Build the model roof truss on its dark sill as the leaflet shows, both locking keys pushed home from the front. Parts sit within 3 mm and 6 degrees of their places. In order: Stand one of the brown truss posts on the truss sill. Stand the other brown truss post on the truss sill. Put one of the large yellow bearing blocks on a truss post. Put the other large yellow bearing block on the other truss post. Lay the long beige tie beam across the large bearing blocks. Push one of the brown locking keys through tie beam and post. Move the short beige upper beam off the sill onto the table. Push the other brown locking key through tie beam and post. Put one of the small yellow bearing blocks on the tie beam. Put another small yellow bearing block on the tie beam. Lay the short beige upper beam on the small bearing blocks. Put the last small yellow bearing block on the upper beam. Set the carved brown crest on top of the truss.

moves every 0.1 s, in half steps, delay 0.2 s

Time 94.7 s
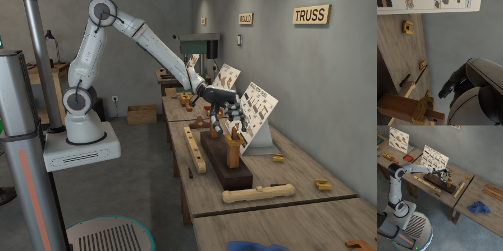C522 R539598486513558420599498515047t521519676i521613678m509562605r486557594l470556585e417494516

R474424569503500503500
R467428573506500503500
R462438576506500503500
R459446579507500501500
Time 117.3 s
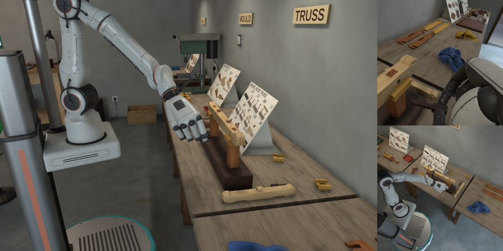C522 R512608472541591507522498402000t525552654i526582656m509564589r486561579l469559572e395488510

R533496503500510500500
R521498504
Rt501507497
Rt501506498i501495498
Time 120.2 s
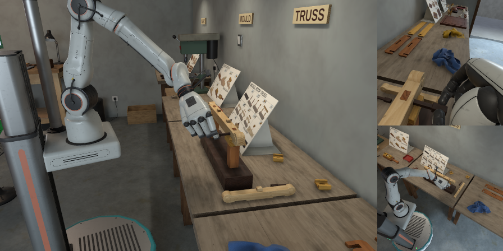C522 R524606473546589502508498400000t525552654i525583657m509563592r486560581l469558574e405490510

R521500504
R530500506
R534498507
R528498505
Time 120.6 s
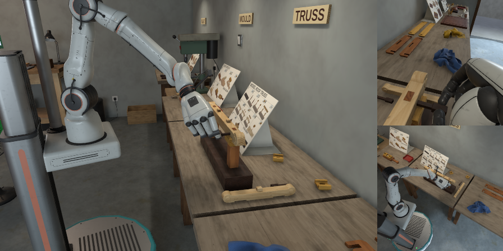C522 R528606474546589502508499400000t525552654i525583657m509563592r486560581l469558574e408491510

R520498502
R514500502t501502499r500500501
R510500504
R506498503
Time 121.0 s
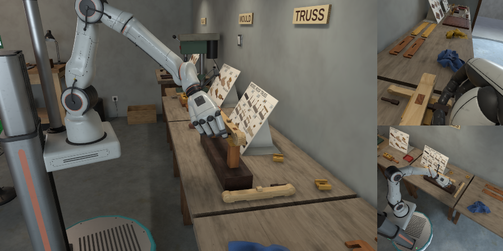C522 R533606475546589502508498400000t525552654i525583657m509563592r486560582l469558574e412492510

Rm500500501
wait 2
Rt500501500i500498499
Rt499500500i500499500m500500499
Rt500499500i500501500
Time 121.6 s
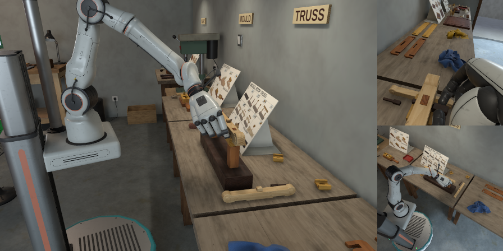C522 R534606475546589502508498400000t526551654i526582656m509563593r486560582l469558574e413492510

Rt500498500i500502500
Rt501498500i500503500
Rt500497500i499503500
Rt500492500i499508500m500499505r500498504l500498503
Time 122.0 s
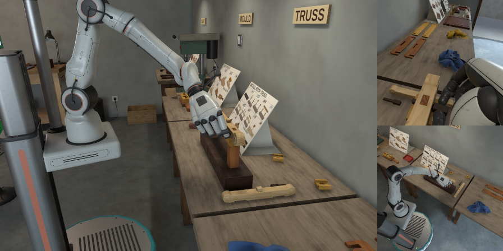C522 R534606475546589502508498400004t525549654i525585657m509563592r486560582l469558574e413492510

Rt499492500i499508500m500500508r500498506l501497504
Rm499500509r500500505l501497505
Rt499497500m499500508r499501505l501498504
Rr500500503l500500502
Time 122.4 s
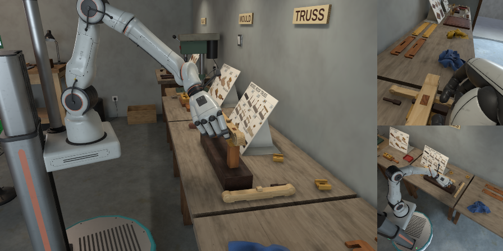C522 R534606475546589502508498400016t525541654i524593657m509562600r486558588l470555579e413492510

Rr500500503l500500503
Rm500500501r500499502
Rm500500501r500499502l501500502
Rr500499502l501501502
hold
R496488499
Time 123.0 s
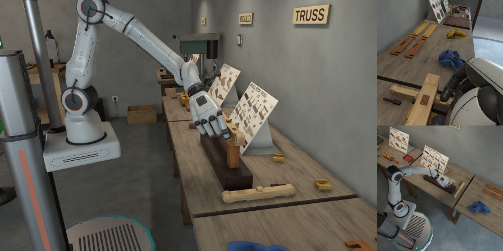C522 R534606475546589502508498400017t524539654i524594657m509562605r486558593l470555584e413492510

R490470499501498501500
R484448499
R483426498500498503500
R482416499
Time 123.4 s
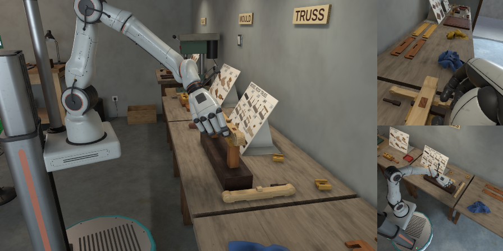C522 R532600475546589503509499400017t524539654i524594657m509562605r486558594l470556584e408490510

R482418499500500500500
R484430499
R490448499500502500500
R494468500
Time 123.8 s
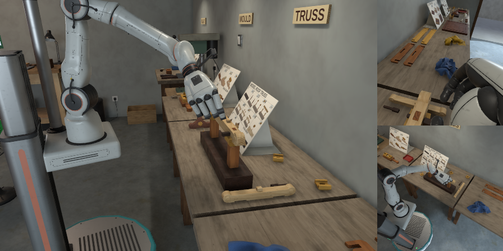C522 R529585474546589503509499400017t524539654i524594657m509562605r486558594l470556584e399489511

R497488500500500500500
hold
hold
hold
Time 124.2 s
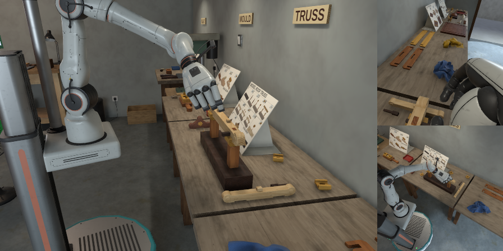C522 R528580474546589503508499400017t524539654i524594657m509562605r486558594l470556584e395488511

Rt500499502i499501502
Rt500491511i497512513
Rt499472521i496532520
Rt500460519i496544515
Rt498459508i501536504
Rt498475500i502516499
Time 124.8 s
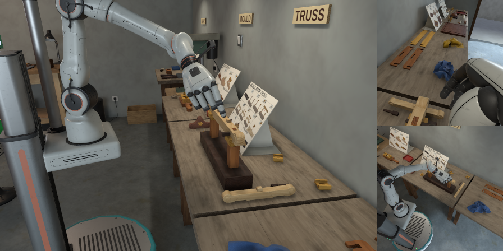C522 R528580474546589503508499400063t524511676i519629678m509562605r486558594l470556584e395488511

Ri502507499
Rt499495499
hold
hold
B501497500
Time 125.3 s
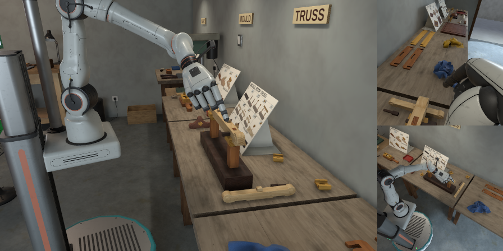C522 R528580474546589503508499400099t521485675i521648676m509562605r486558594l470556584e395488511

B506487500
B513473500
B520461500
B523455500
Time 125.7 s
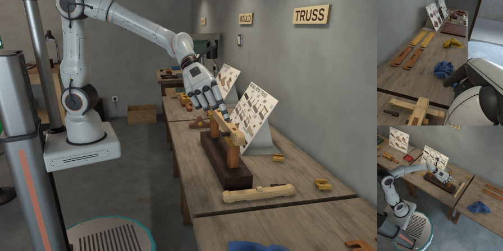C522 R529579473546589502508498400100t521484675i521648676m509562605r486558594l470556584e396488509

B523454501
B521458501
B516467500
B509482500
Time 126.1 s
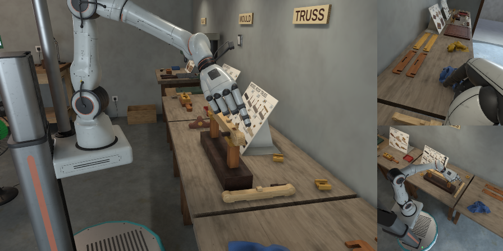C522 R547580458546589503508499400100t521484675i521648676m509562605r486558594l470556584e416488493

hold
hold
hold
hold
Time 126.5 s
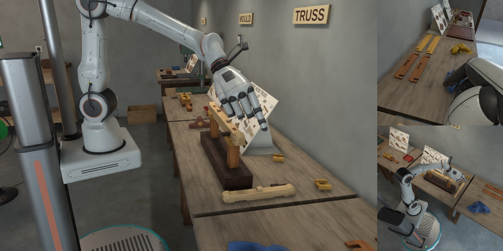C522 R553580454546589503508499400100t521484675i521648676m509562605r486558594l470556584e420488490

hold
hold
hold
hold
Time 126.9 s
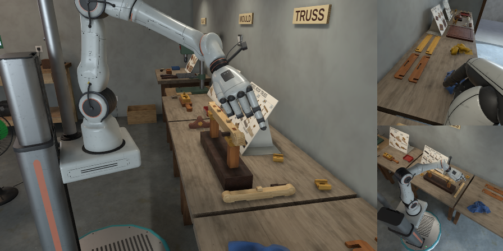C522 R553580454546589503508499400100t521484675i521648676m509562605r486558594l470556584e420488490

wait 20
R501502499497496494500t500507502i500488502
R503504497494490492500t500513502i500483502
R503508497494482486500t500514501i500485501
R506512497494478483500i500489500
R508514494495476482500i500489500
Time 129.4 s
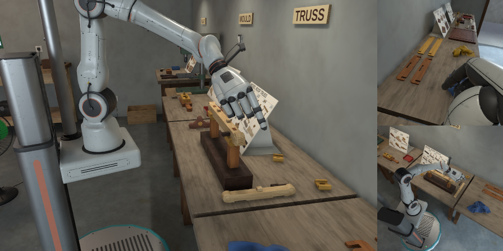C522 R554580453549587503513496401084t521493677i522633678m509562605r486558594l470556584e418488490

R510514495498474485500i500489500
R510514493502472486500t500502498i500489500
R510514493507472490500t500508500i500489500
R510516493508472494500t500511500i500488500
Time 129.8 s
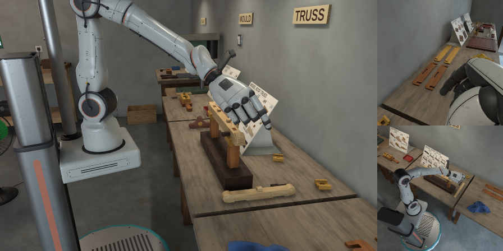C522 R557583453558581511531490406069t521500677i522619678m509562605r486558594l470556584e416488490

R511514491508474497500t500511500i500488500
R510506493508480500500t500510500i500495500
R507502496507486501500t500511500i500495500
R503504497506490503500t500511500
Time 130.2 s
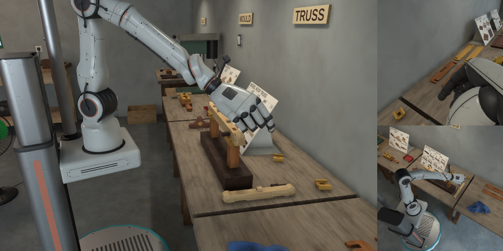C522 R560587452556578527549494413049t521513677i522605678m509562605r486558594l470556584e420488488

R501506496504492504500t500511500
R504504496504492504500t500500499i500498500
R513504495507484507500t500503499i500494499m500500499r500500499l500500499
R517510494510478512500t500504500i499500500m500500501r500499500l500500501
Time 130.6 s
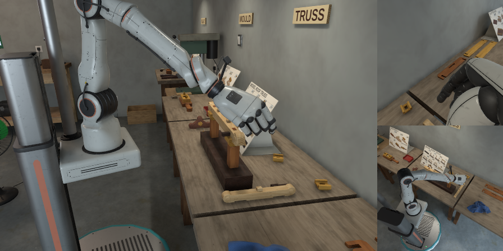C522 R560588452552578535557499418034t521526677i522602678m509562605r486558594l470556584e423488486

R518514492511474518500i499501500m500500501l500500501
R518514492509474522500t500504500
R517514494505476527500
R517514494502478527500
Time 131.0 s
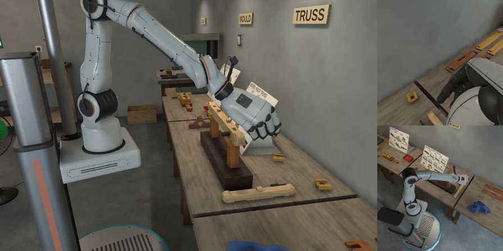C522 R563591451537580548569511429030t521530677i521601678m509561605r486557594l470555585e433491480

R518512495498480528500
R518514498495482531500
R520514499493484531500
R517514499490486531500
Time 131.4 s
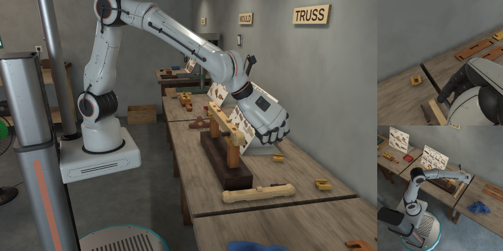C522 R566594450511584552575528440029t521531676i521601678m509561606r486557594l470556585e446496474

R516514501485490530500
R516514501483494530500
R516514504480496530500
R514516502480498530500
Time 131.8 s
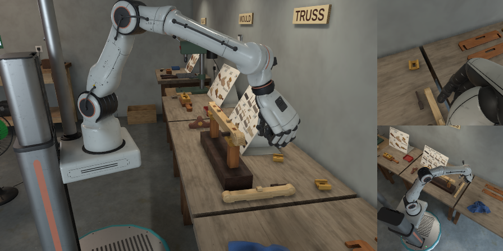C522 R568598450486588545572541444029t521531676i521601678m509561606r486557594l470556585e459504472

R513518504477502528500
R513518504475506526500
R511516505474508525500
R510516504472510521500
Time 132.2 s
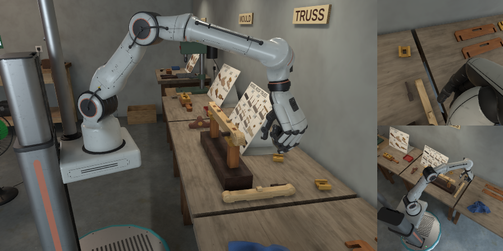C522 R571602449467589532562546436029t521531676i521601678m509561606r486557594l470556585e471513474

R509518505471512519500
R509518505469514518500
R507520504471514517500
R504520504472514512500
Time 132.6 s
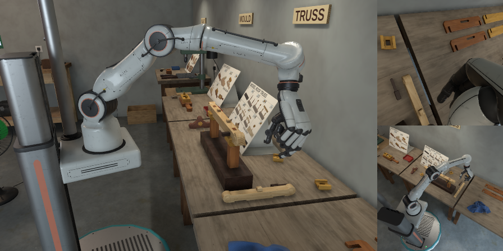C522 R573606448456588518548540421029t521531676i521601678m509561606r486557594l470556585e481523479

R504524504471516511500
R504526504471518508500
R502530504469520507500
R497530503470520505500
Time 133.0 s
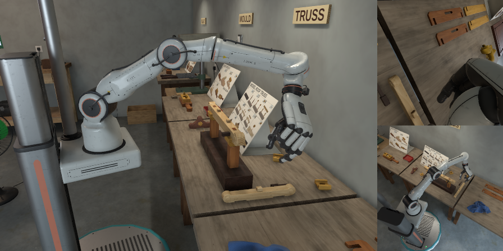C522 R574611448451587505534524409029t521531676i521601678m509561606r486557594l470556585e489534484

R496538502473518505500
R492546500475514507500
R489548500482510508500
R486542500492504509500
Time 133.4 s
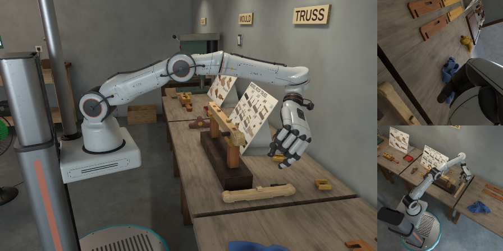C522 R574618448448585495519505402029t521531676i521601678m509561606r486557594l470556585e495547488

R487526499
hold
hold
R497498500
